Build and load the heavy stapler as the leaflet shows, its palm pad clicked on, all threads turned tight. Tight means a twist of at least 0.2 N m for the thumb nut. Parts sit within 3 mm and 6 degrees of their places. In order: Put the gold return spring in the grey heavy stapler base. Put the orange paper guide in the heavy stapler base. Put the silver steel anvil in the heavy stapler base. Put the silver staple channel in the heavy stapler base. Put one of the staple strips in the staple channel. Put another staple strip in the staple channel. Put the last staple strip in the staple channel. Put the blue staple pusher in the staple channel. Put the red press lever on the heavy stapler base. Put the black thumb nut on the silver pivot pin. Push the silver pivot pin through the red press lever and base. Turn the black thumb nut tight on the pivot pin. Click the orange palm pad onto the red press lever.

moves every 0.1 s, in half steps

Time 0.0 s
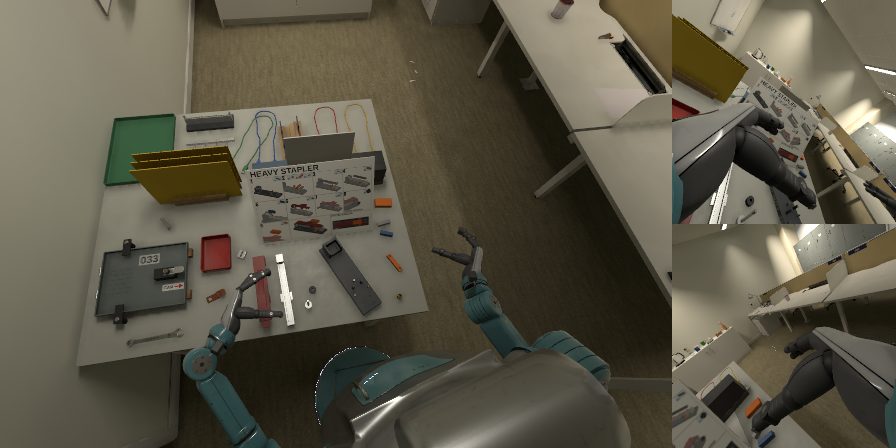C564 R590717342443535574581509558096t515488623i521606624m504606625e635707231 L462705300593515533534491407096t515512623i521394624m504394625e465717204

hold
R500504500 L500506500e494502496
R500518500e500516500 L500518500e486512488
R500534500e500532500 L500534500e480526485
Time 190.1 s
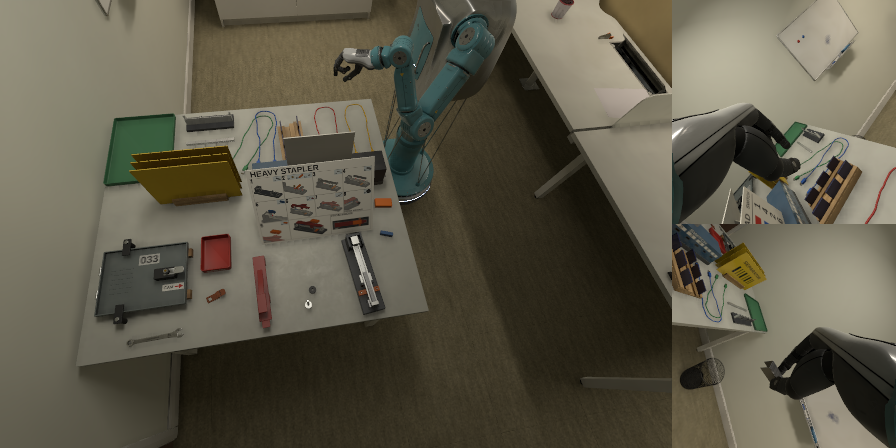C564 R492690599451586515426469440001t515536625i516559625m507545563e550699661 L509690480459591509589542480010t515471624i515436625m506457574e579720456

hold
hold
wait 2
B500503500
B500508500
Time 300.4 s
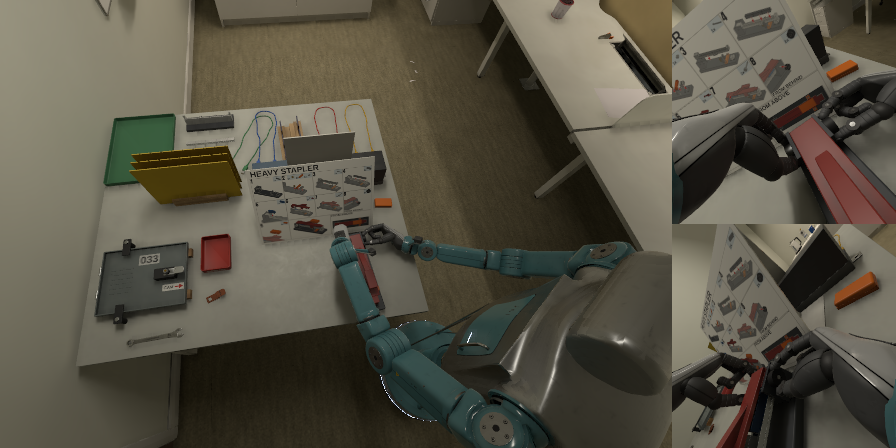C564 R534764363403500474475526593001t503535625i528557626m506545569e651739331 L514763357516599504526500403008t517469624i517437625m507455563e537718265

Rt511507498i494493496
Rt512507498i494493497
Rt512508497i493492496
Rt513510497i494491496
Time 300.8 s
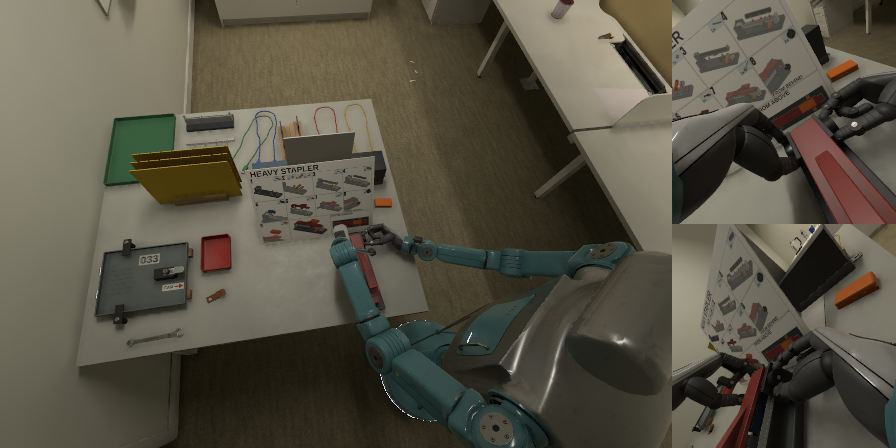C564 R534764363403500474475526593007t507531624i523560625m506545569e651739331 L514763357516599504526500403008t517469624i517437625m507455563e537718265

Rt512511497i494490497
Rt511513497
Rt509513496
Rt504499499i498503499
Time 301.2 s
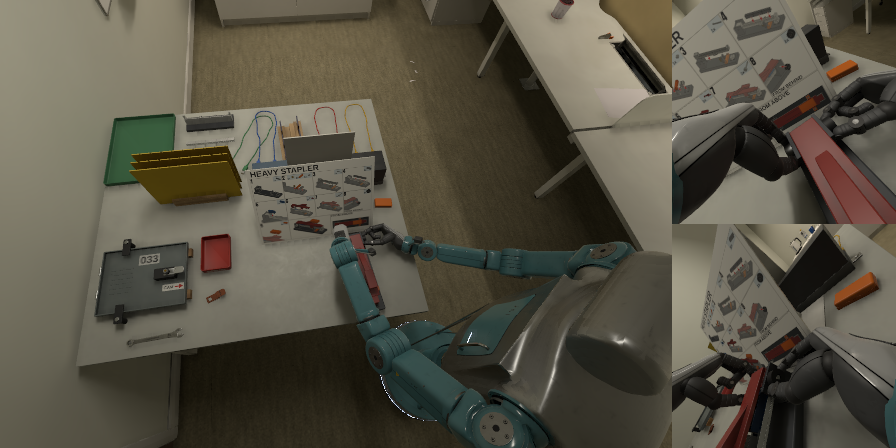C564 R534764363403500474475526593011t515528625i516562626m506545569e651739330 L514763357516599504526500403008t517469624i517437625m507455563e537718265

Rt503496499i499505499
Rt500497500i500505500
Rt494499500i506503501
Rt487503500i512499501
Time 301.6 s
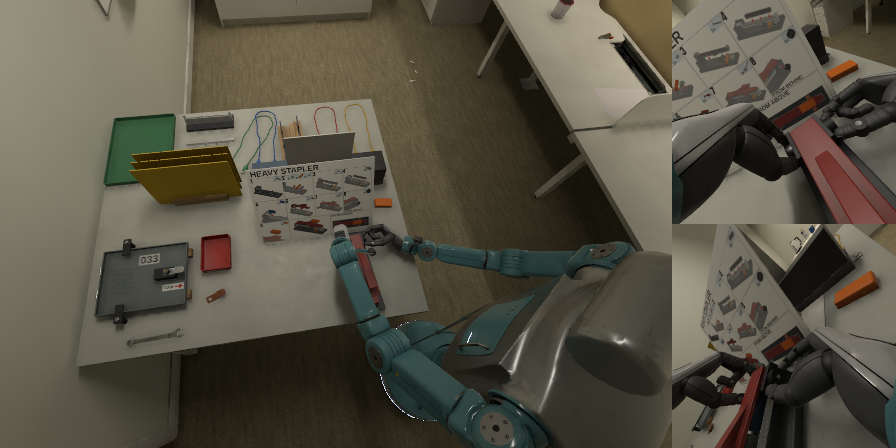C564 R534764362403500474475526593015t516525624i516565625m507545569e651739330 L514763357516599504526500403008t517469624i517437625m507455563e537718265

Rt484507500i514495500
Rt489508500i510493500
Rt498509499i503492499
Rt506511499i496490498
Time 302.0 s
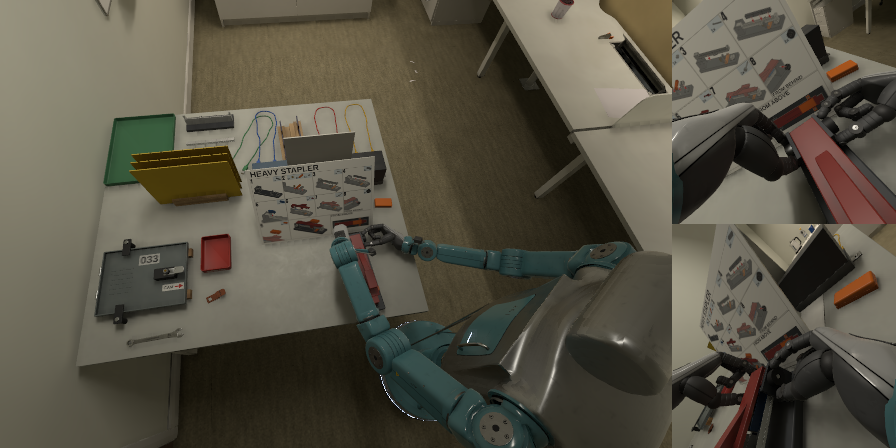C564 R534764363403500474475526593007t500531625i530560625m506545569e651739330 L514763357516599504526500403008t517469624i517437625m507455563e537718265

Rt509512499i493488497
Rt510507499i494491497
Rt510507499
Rt511507499i495492497
